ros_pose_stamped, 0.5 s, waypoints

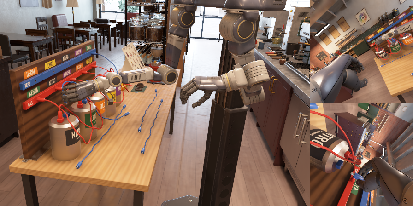R 669 -189 285, 82 -50 -28, 52 85 0, 11, tips 14 33 124, 21 59 126, 4 59 125, -13 54 122, -28 55 109. L 287 269 398, 37 -31 -88, -78 41 -47, 27, tips 15 -26 124, 21 -67 125, 4 -68 125, -13 -68 121, -27 -70 109. Base. Camera 743 1010 734, -37 -85 -37, -92 38 4
right_pose: {position: {x: 0.6695, y: -0.1893, z: 0.2847}, orientation: {x: 0.218, y: 0.769, z: -0.161, w: 0.579}}
right_gripper: {position: 0.0115}
right_thumb: {thumb_x: 0.0143, thumb_y: 0.0329, thumb_z: 0.1242}
right_index: {index_x: 0.0209, index_y: 0.0594, index_z: 0.1256}
right_middle: {middle_x: 0.0044, middle_y: 0.0592, middle_z: 0.1255}
right_ring: {ring_x: -0.0125, ring_y: 0.0541, ring_z: 0.1221}
right_little: {little_x: -0.0279, little_y: 0.0550, little_z: 0.1094}
left_pose: {position: {x: 0.2866, y: 0.2686, z: 0.3975}, orientation: {x: -0.490, y: 0.836, z: -0.234, w: 0.083}}
left_gripper: {position: 0.0266}
left_thumb: {thumb_x: 0.0153, thumb_y: -0.0259, thumb_z: 0.1240}
left_index: {index_x: 0.0211, index_y: -0.0672, index_z: 0.1251}
left_middle: {middle_x: 0.0039, middle_y: -0.0679, middle_z: 0.1252}
left_ring: {ring_x: -0.0129, ring_y: -0.0680, ring_z: 0.1215}
left_little: {little_x: -0.0271, little_y: -0.0701, little_z: 0.1094}
base: {forward: 0.0000, left: 0.0000, turn_left: 0.000}

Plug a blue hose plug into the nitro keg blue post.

right_pose: {position: {x: 0.6700, y: -0.1783, z: 0.2510}, orientation: {x: 0.201, y: 0.710, z: -0.182, w: 0.650}}
right_gripper: {position: 0.0003}
right_thumb: {thumb_x: 0.0179, thumb_y: 0.0626, thumb_z: 0.1116}
right_index: {index_x: 0.0199, index_y: 0.0420, index_z: 0.1186}
right_middle: {middle_x: 0.0048, middle_y: 0.0502, middle_z: 0.1214}
right_ring: {ring_x: -0.0123, ring_y: 0.0529, ring_z: 0.1216}
left_pose: {position: {x: 0.2866, y: 0.2689, z: 0.3973}, orientation: {x: -0.490, y: 0.836, z: -0.233, w: 0.084}}
left_gripper: {position: 0.0268}
left_thumb: {thumb_x: 0.0152, thumb_y: -0.0261, thumb_z: 0.1239}
left_middle: {middle_x: 0.0040, middle_y: -0.0675, middle_z: 0.1252}
left_ring: {ring_x: -0.0129, ring_y: -0.0680, ring_z: 0.1214}
left_little: {little_x: -0.0271, little_y: -0.0703, little_z: 0.1095}
